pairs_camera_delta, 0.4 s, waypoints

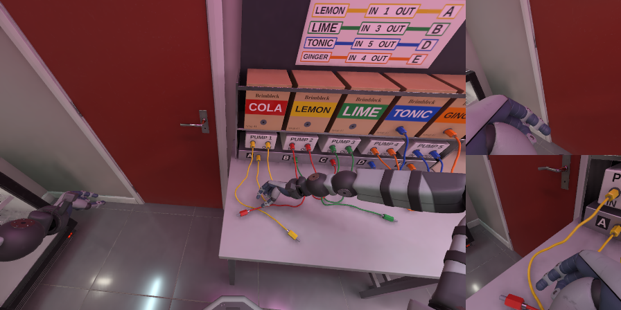R 102 163 609, -64 74 22, -30 -50 81, 17, tips 13 19 105, 13 60 105, 5 37 62, -8 34 55. L -409 134 514, 37 17 92, 82 41 -40, 16, tips 13 -19 104, 13 -60 105, 6 -36 63, -8 -34 55. Base. Head 0 45. Camera 648, 0 -71 -71

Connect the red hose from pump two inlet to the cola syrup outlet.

R: position x=-38 y=+8 z=+11 rotation rx=+15.6 ry=-5.5 rz=+2.7 grip=-1 thumb thumb_x=+0 thumb_y=+0 thumb_z=+0 index index_x=+0 index_y=-1 index_z=+0 middle middle_x=+0 middle_y=+0 middle_z=+0 ring ring_x=+0 ring_y=+0 ring_z=+0 | L: position x=+0 y=+0 z=+0 rotation rx=-0.1 ry=+0.0 rz=-0.1 thumb thumb_x=+0 thumb_y=+0 thumb_z=+0 index index_x=+0 index_y=+0 index_z=+0 middle middle_x=+0 middle_y=-1 middle_z=-1 ring ring_x=+0 ring_y=+0 ring_z=+0 | base forward=+0 left=+0 turn_left=+0.0
